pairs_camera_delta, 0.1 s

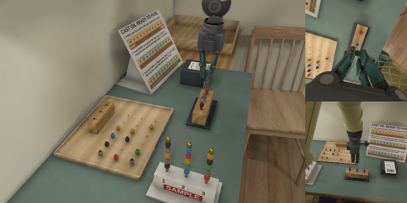R 191 -107 942, 0 82 57, 94 19 -27, 15. Base. Camera 1443, 0 -82 -57

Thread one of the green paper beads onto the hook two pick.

position x=+1 y=+3 z=+2 grip=-6 | base forward=+0 left=+0 turn_left=+0.0
